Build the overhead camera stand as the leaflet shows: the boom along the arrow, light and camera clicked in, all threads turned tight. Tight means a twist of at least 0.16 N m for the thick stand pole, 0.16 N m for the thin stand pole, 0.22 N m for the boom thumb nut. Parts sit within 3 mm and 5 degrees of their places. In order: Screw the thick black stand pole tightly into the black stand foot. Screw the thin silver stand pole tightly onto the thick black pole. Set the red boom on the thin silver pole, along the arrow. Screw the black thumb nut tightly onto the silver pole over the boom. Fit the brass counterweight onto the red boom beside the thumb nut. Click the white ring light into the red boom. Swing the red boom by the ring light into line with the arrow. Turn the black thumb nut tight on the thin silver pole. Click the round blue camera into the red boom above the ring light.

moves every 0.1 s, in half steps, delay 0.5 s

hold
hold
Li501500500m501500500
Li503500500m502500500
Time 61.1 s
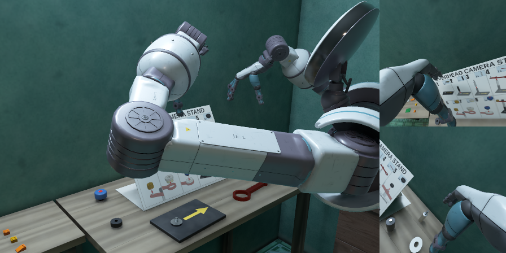C518 R557592629500600500414500551119t521486652i530630654m506630655e671599645 L473577532500600500586500450119t522514652i530370654m506370654e473561412

Li503500500m503500500
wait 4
Li501500500
hold
Ri501500500m501500500
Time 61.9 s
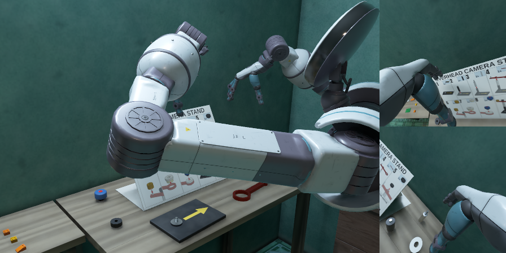C518 R557592629500600500414500551119t521486652i530630654m506630655e671599645 L473577532500600500586500450119t522514652i534371654m509370654e473561412

Ri503500500m502500500
Rm503500500
Ri502501500
hold
Ri501500500
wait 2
R500496500 L500496500
R500488500e504484500 L500486500e496512510
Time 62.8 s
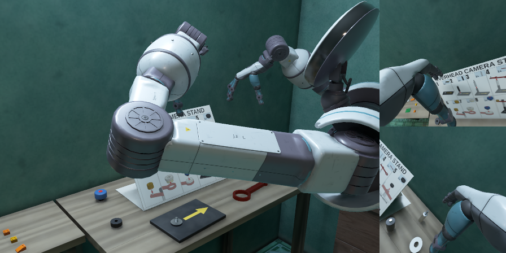C518 R557592629500600500414500551119t521486652i533630653m509630655e671599645 L473577532500600500586500450119t522514652i534371654m509370654e473561412

R500476500e506470498 L502474500e494516518
R502462500e508458496 L502464500e494508520
R502454498e506452496 L502454498e498492516
R502446498e500450498 L502448500500500502500e500484518
R500438500e492452500 L500440500e500478520
R498438500500500502500e492452500 L500438502e500474520
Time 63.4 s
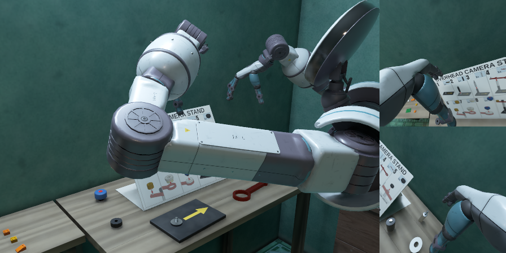C518 R557591629500600500414500551119t521486652i534630654m509630655e671599645 L473575532500600500586500450119t522514652i534371654m509370654e473561413

R498446500e496456500 L500446500e502472516
R500460500e500462498 L500460500e502476510
R500460500e500462498 L500460500e502476508
R500456500e500458498 L500456500e504472508
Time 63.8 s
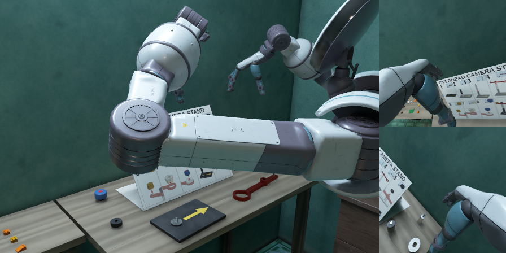C518 R557580629500600500414500551119t521486652i534630654m509630655e672589645 L473565532499600501586501450119t522514652i534371654m509370654e472561417

R500454500e500454498 L500452500e504468508
R502454500e502454498 L500454500e504468508
R500458500e502456498 L502458500e504470506
R500458500e502458498 L500460500e504472506
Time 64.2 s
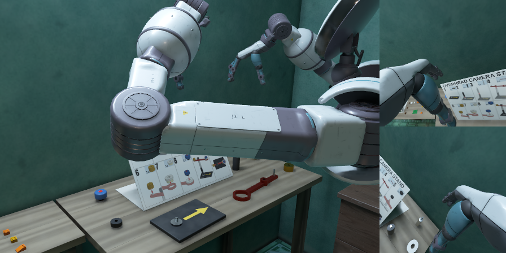C518 R557570629499600500414500551119t521486652i534630654m509630655e671580645 L473554532499600501587501450119t522514652i534371654m509370654e473555420

R500458500e502456498 L500458500e504472506
R500460500502500500500e504458498 L500460500e504472506
R500464500e502462496 L500462500e504474506
R500460500e504458496 L500460500e506472506
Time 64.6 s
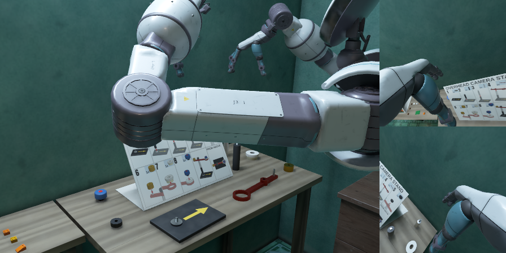C518 R557560629499600500414499551119t521486652i534630654m509630655e671571644 L473544532499600501586501450119t522514652i534371654m509370654e473549422

R500456500e504452496 L500456502e508470508
R500460500e508450494 L500460502e508474508
R498468500e512450494 L500468500e510480506
R498480500498500500500e514460494 L498482500e510492504
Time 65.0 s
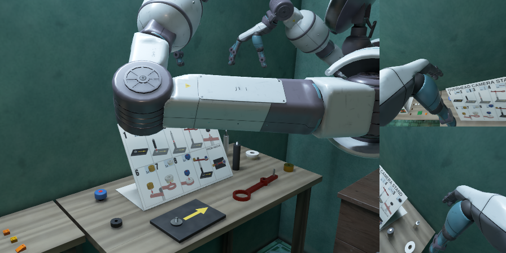C518 R557552629500600501414499551119t521486652i534630654m509630655e671562644 L473536532499600501587501450119t522514652i534371654m509370654e474543423

R498494500e508480496 L498496502500500498500e506508510
L498504502e502514510
R498504502 L498506502
R500496502500500500500
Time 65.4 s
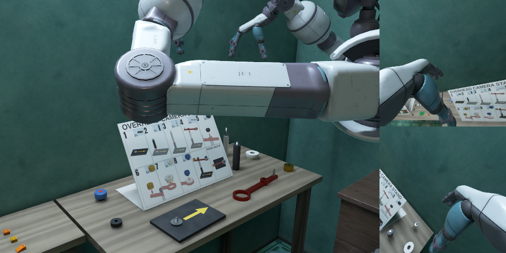C518 R557543629500600501414499551119t521486652i534630654m509630655e672553643 L473528532499600501587501450119t522514652i534371654m509370654e476537425

hold
R502496498 Li500501500
L512504508t500497501i500507501m500504500e500486498
L528518522t500493501i500510501m500507500e500468496
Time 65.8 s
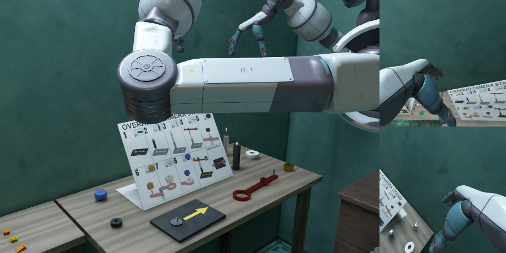C518 R557543629500600500414500551119t521486652i534630654m509630655e674548642 L473527532501600500586500450119t522514652i534371654m509370654e477538426

L548534540t500490501i500511500m500510500e500450498
L566548554t500489500i500510500m500511500e500442506
L576554562t500490500i500510500m500511500e502432520
L578558562500500500500t500490500i500510500m500511500e502438530
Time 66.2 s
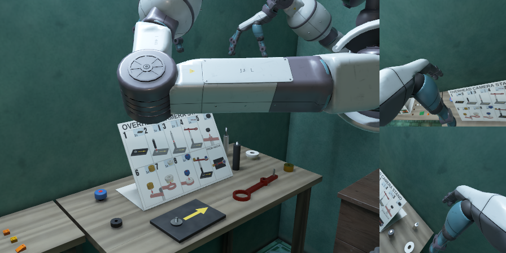C518 R557542629500600500414500551119t521486652i534630654m509630655e673548642 L473527532500600501587500450119t521514652i534372654m509370654e477538426

L576560562t500490500i500510500m500510500e502466552
L578560562t500489500i500510500m500511500e500498570
L576562564t500489500i500510500m500511500e500518578
L576564562t500489500i500505500m500510500e504514582
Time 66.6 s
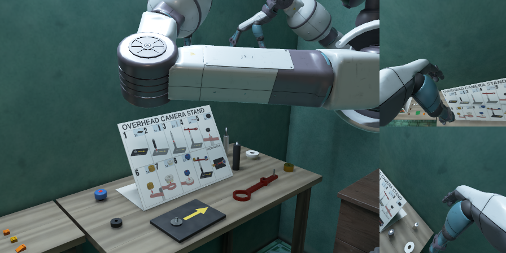C518 R557542629500600500414500551119t521486652i534630654m509630655e673548642 L483535541500600500587500450097t522501653i534386655m509382654e477530426

L576560562t500497500i500504500m500505500e508490576
L576562560t500498500m500503500e512490578
L574562560t500501500i500501500m500501500e514504582
L574566560t500492499i500504499m500504499e516524588
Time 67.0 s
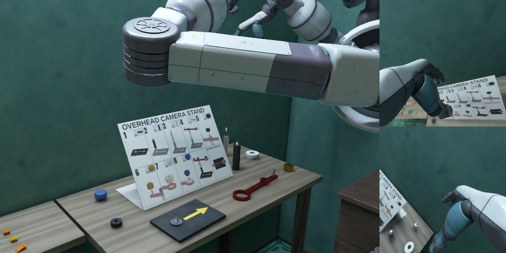C518 R557542629500600500414500551119t521486652i534630654m509630655e673548642 L499547554500600500587500450071t522489653i534399655m509396654e477522437

L572568560t500499500i500501500m500501500e520532590
L572568560t500497500i500501500m500502500e524534588
L572570558t500501500i500498500m500499500e528524584
L572572556i500499500m500499500e532498582
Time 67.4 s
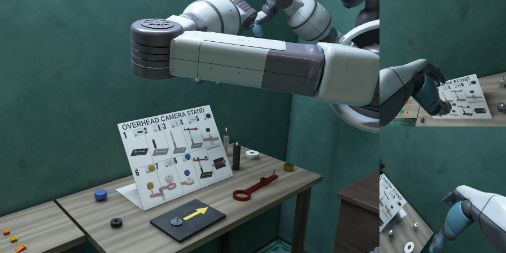C518 R557542629500600500414500551119t521486652i534630654m509630655e673548642 L514560567500600500587500450058t522482653i534404655m509404654e479522453

L568574554e534500578
L562580552e534524574
L550590542e528548558
L534602526e520558538
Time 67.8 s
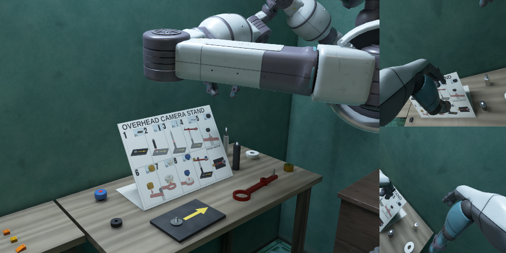C518 R557542630500600500414500551119t521486652i534630654m509630655e673548642 L529575579500600500587500450053t522479653i534406654m509406654e483527472

L516596512e512556520
L506584504502502500500e506548506
L500562500
L500542498
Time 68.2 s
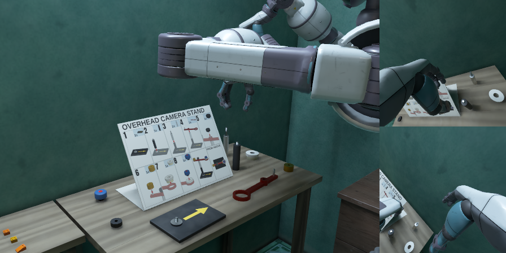C518 R557542629500600500414500551119t521486652i534630654m509630655e673548642 L543591590500600499587500450054t522479653i534405654m509405654e490530489

L500528498
L500518500
L500510500
L500506500
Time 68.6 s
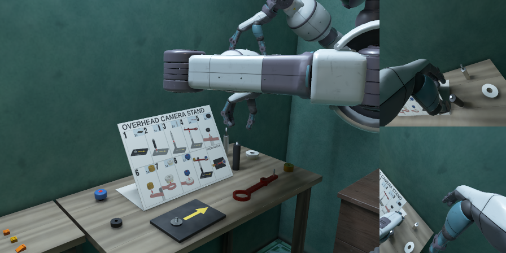C518 R557542629500600500414500551119t521486652i534630654m509630655e673548642 L546610593500600500586500450054t522479653i534405654m509405654e493541495

L498502500
hold
L500500500
hold
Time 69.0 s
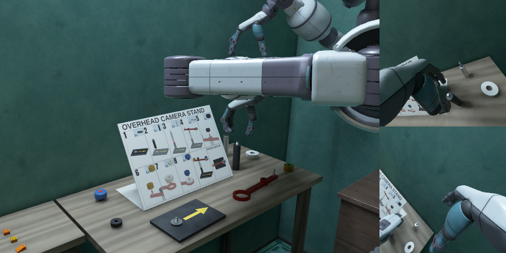C518 R557542630500600500414500551119t521486652i534630654m509630655e673548642 L546615593500600500586500449054t522479653i534405654m509405654e493545494

hold
L496516502
L490542504e502518500
L490558504e502526500
L496550502e504524500
L500542500e504524500
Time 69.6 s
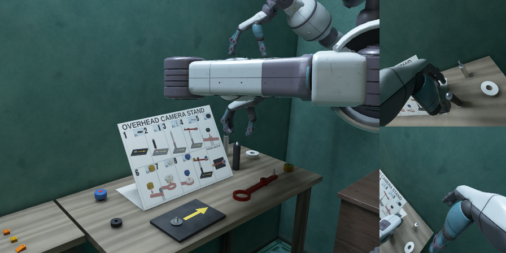C518 R557542629500600500414500551119t521486652i534630654m509630655e673548642 L546616593500600500586500449054t522479653i534405654m509405654e493546494

L500538500e504520500
L502536498
L500522500
L500514500
